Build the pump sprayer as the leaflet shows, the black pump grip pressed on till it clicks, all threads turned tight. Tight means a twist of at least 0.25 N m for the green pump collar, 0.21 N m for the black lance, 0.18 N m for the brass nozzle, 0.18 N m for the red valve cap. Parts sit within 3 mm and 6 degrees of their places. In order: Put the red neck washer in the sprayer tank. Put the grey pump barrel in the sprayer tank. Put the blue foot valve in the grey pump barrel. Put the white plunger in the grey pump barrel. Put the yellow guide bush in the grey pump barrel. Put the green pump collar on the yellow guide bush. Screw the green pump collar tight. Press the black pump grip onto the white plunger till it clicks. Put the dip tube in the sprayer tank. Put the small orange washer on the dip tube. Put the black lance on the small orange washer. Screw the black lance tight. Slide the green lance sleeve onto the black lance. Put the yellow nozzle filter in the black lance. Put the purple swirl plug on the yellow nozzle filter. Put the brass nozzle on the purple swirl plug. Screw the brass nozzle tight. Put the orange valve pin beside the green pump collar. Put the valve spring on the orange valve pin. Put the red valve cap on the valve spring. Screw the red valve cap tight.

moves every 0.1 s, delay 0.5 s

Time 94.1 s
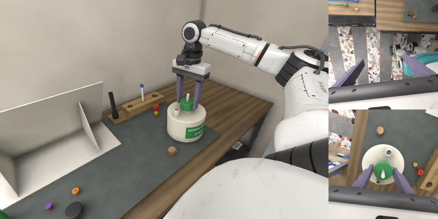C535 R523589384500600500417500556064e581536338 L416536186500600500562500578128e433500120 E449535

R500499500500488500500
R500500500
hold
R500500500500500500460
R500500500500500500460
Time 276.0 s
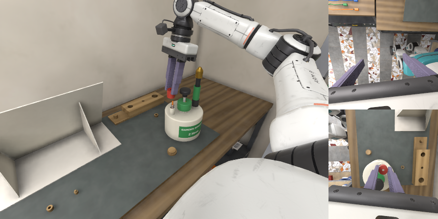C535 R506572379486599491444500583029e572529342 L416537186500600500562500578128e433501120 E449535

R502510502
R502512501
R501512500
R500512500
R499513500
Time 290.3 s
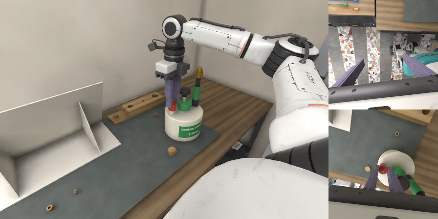C535 R508585379500600500573500569028e572530342 L415536186500600500562500578128e433501120 E449535

R500502500500553500500
R500502500500554500500
R500502500500554500500
R500502500500554500500
R500502500500550500500e501497499
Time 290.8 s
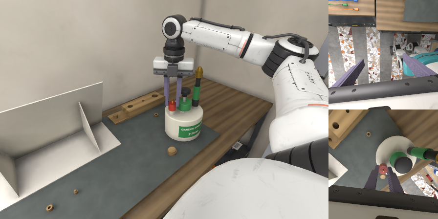C535 R508585379500600500597500476028e572530342 L416536186500600500562500578128e433501120 E449535

R500502500500531500500
R500502500500512500500
hold
hold
R500502500500522500500
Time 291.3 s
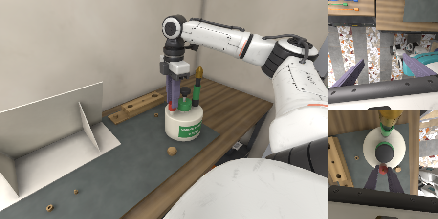C535 R508585379500600500534500406028e572531342 L416536186500600500562500578128e433500120 E449535

R500502500500541500500
R500502500500531500500
hold
R500502500500502500500
hold
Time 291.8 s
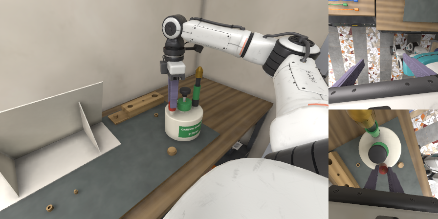C535 R508585379500600500512500401028e572530342 L416536186500600500562500578128e433500120 E449535

R500502500500500500510
R500502500500500500507
hold
hold
R500500500500499500500
R500498500500492500500
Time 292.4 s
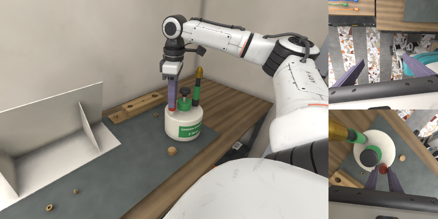C535 R508585379500600500476500403028e572530342 L416536186500600500562500578128e433500120 E449535

R500497500500482500500
R500498500500466500500
R500499500500452500500
R500500500500446500500e500499500
R500500500500445500500
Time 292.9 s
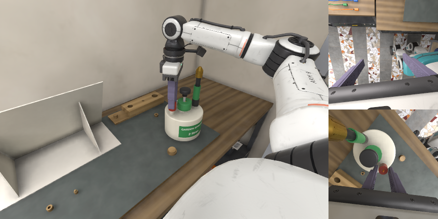C535 R508586379500600500478500402035e572530342 L416536186500600500562500578128e433500120 E449535

R500500500500444500500
R500500500500444500500
R500500500500445500500e499497500
R500500500500445499500
R500500500500444500500
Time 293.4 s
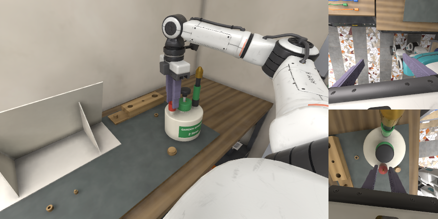C535 R508585379500600500553500415035e572530342 L416536186500600500562500578128e433501120 E449535

R500501500500444500500
R500500500500445500500
R500500500500445499500
R500500500500444500500e500499500
R500500500500444500500
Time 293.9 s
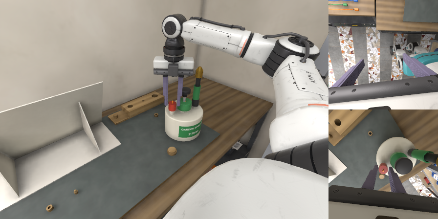C535 R508585379500600500600500503035e572530342 L416536186500600500562500578128e433500120 E449535

R500500500500444500500
R500500500500444500500
R500500500500445500500e499497500
R500500500500445500500
R500499500500444500500
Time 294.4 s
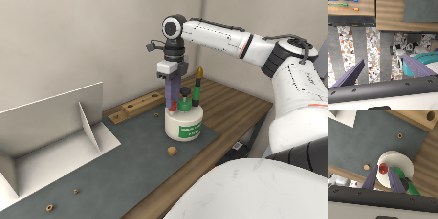C535 R508585379500600500548500588035e572531342 L416537186500600500562500578128e433501120 E449535

R500501500500444500500
R500500500500445500500
R500500500500445500500
R500500500500444500500e501497499
R500500500500447500500
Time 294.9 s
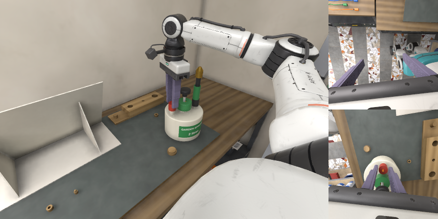C535 R508585379500600500448500585035e572530342 L416536186500600500562500578128e433500120 E449535

R500499500500460501500
R500500500500474500500
R500501500500487500500
hold
hold
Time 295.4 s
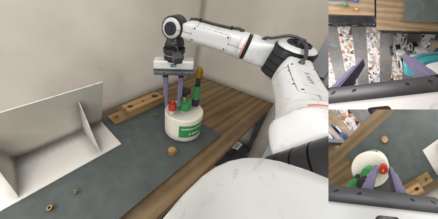C535 R508585379500600500400500499035e572531342 L416536186500600500562500578128e433500120 E449535

R500500500500500500465
hold
hold
hold
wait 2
R500500500500502500500
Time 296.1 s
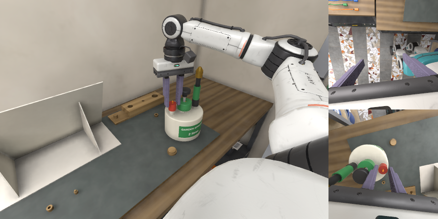C535 R508585379500600500406500465035e572531342 L416536186500600500562500578128e433500120 E449535

R500501500500509500500
R500503500500518500500
R500503500500532500500
R500503500500546500500
R500503500500552500500
R500503500500553500500e501497499
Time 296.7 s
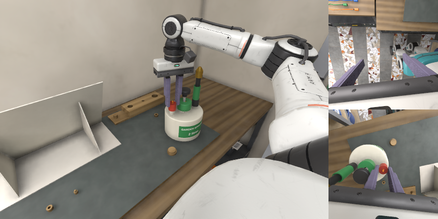C535 R508585379500600500406500466029e572531342 L416536186500600500562500578128e433501120 E449535

R500503500500553500500
R500503500500554500500
R500503500500554500500
R500502500500553500500
R500502500500553500500
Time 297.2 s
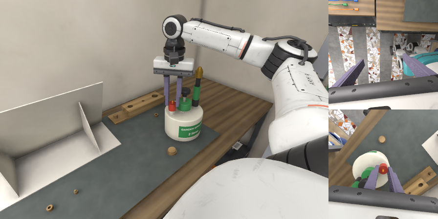C535 R508585379500600500405500530029e572532342 L415536186500600500562500578128e433501120 E449535

R500502500500554500500
R500502500500554500500e502499499
R500502500500553500500
R500502499500553500500
R500502499500553500500
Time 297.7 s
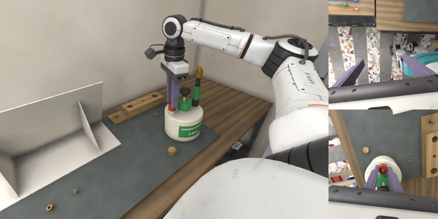C535 R508585379500600500473500596029e572531342 L416536186500600500562500578128e433500120 E449535

R500502499500553500500e499497500
R500502499500553500500
R500502499500553500500
R500502499500553500500
R500502499500553500500
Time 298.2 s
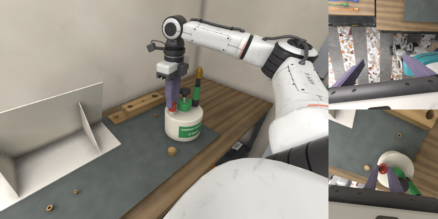C535 R508586379500600500566500575029e572531342 L415537186500600500562500578128e433501120 E449535

R500502499499553500500e500499500
R500502499499553500500
R500502499500553500500
R500501499500553500500
R500501499500553500500e501498499
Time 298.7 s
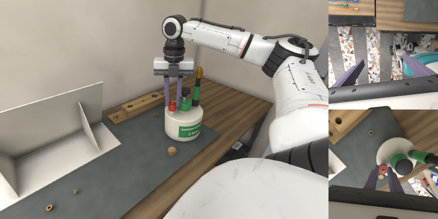C535 R508585379500600501599500485029e572531342 L416536186500600500562500578128e433500120 E449535

R500501499500553500500
R500501499500550500500
R500501500500531500500
R500501500500511500500
hold
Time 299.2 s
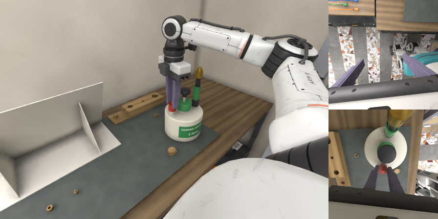C535 R508586379500600500532500405029e572530342 L415537186500600500562500578128e433501120 E449535

hold
R500501500500500500510
R500501500500500500506
hold
hold
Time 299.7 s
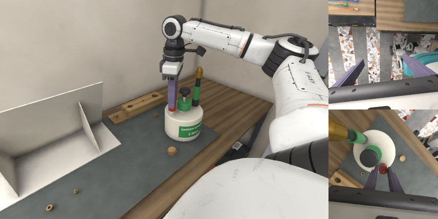C535 R508586379500600500476500403029e572530342 L416536186500600500562500578128e433500120 E449535

hold
hold
R500500500500499500500
R500498500500492500500
R500497500500482500500
R499498500500468500500
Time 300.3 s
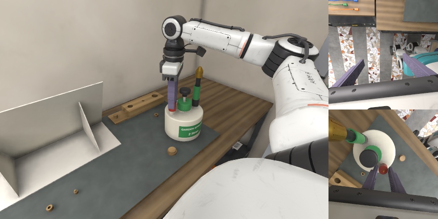C535 R508586379500600500476500403035e572530342 L416536186500600500562500578128e433500120 E449535

R500500500500455500500e500499500
R500500500500449500500
R500500500500448500500
R500500500500448500500
R500500500500448500500e501497499
R500500500500448500500
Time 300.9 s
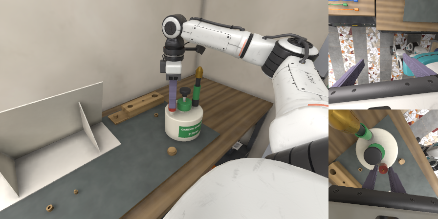C535 R508585379500600500503500400035e572530342 L416536186500600500562500578128e433500120 E449535

R500499500500448500500
R501500500500449499500
R500500500500449500500
R500500500500448500500
R500500500500448500500
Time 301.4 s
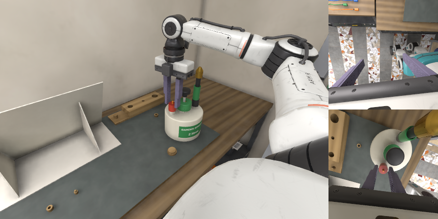C535 R508585379500600500584500446035e572530342 L416537186500600500562500578128e433501120 E449535

R500501500500448499500e499497500
R500500500500448499500
R499499500500448500500
R500500500500450500500
R501500500500462500500
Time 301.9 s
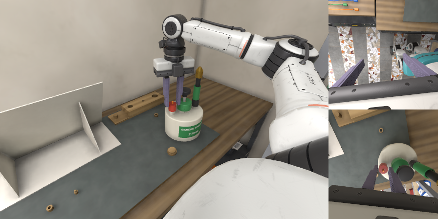C535 R508585379500600500592500539035e572531342 L416537186500600500562500578128e433501120 E449535

R501500500500475500500
R500500500500487500500
hold
hold
R500500500500501500465
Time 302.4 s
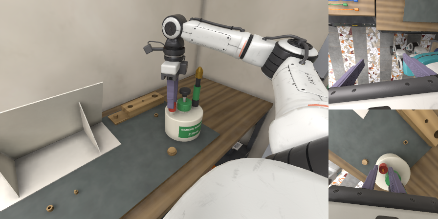C535 R508585379500600500521500598035e572531342 L415537186500600500562500578128e433501120 E449535

hold
hold
hold
R500501500500501500500
R500503500500508500500
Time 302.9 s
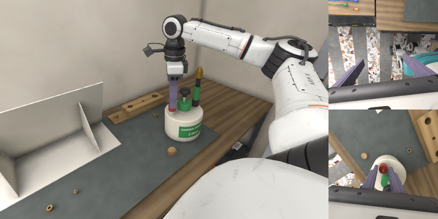C535 R508585378500600500497500600035e572532342 L416537186500600500562500578128e433501120 E449535

R501505500500518500500
R501505500500531500500e501497499
R501505500500543500500
R501505500500548499500
R501505500500549499500
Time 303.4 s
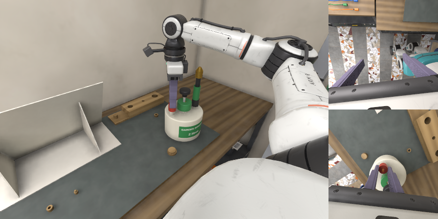C535 R508585379500600500498500600029e572532342 L416537186500600500562500578128e433501120 E449535

R501505500500550500500
R501505500500550500500
R501505500499549500500
R501505500499549500500e500499500
R501505500499550500500e499496500
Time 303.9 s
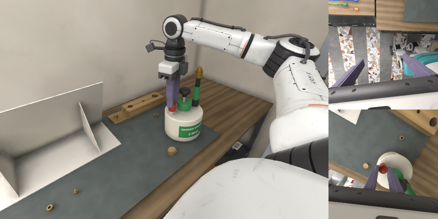C535 R508585379500600501556500583029e572531342 L416536186500600500562500578128e433501120 E449535

R501505500499550500500
R501505500500550500500
R501505500500550500500
R501505500500549500500
R501505500500546500500
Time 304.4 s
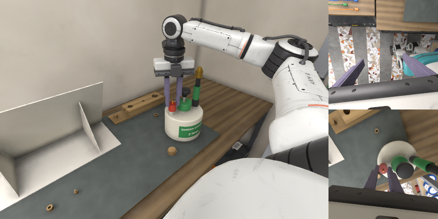C535 R508585379500600501600500506029e572531342 L416537186500600500562500578128e433501120 E449535

R501505500500530501500
hold
R501504500499504500500
hold
hold
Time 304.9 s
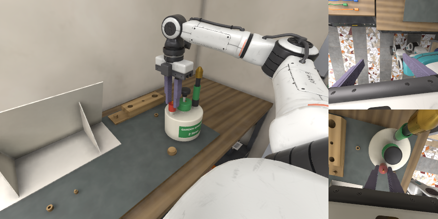C535 R508585379501600500566500425029e572530342 L416536186500600500562500578128e433500120 E449535

R501503500
R501501500499502499510
R501501500499502499506
hold
hold
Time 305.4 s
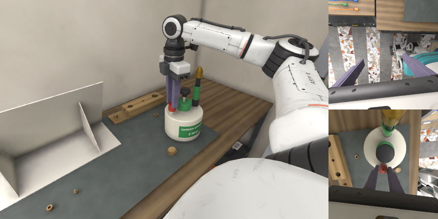C535 R508585379500600500545501411029e572531342 L416536186500600500562500578128e433500120 E449535

R500498500
R500489500500500500500
R499480499
R496477493e496489500
R492477485
R485475474
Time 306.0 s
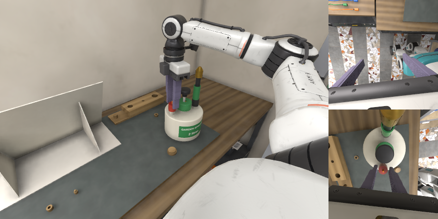C535 R508585379500600500544500410035e572531342 L416536186500600500562500578128e433500120 E449535

R480473465500500500535
R477471461
R477471461
R478472462
R480475465e485481499
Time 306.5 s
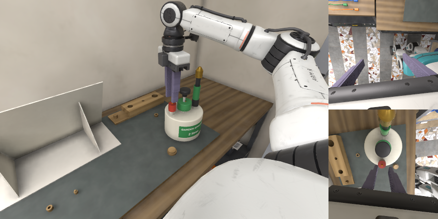C535 R506576375500600500544500410035e571527342 L416536186500600500562500578128e433500120 E449535

R484480472e488483498
R489486480e492485497
R495493490
hold
hold
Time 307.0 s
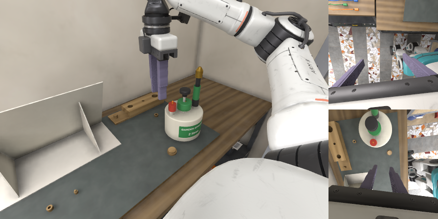C535 R495561355500600501544500410051e564519343 L416536186500600500562500578128e433500120 E449535

hold
hold
hold
hold
hold
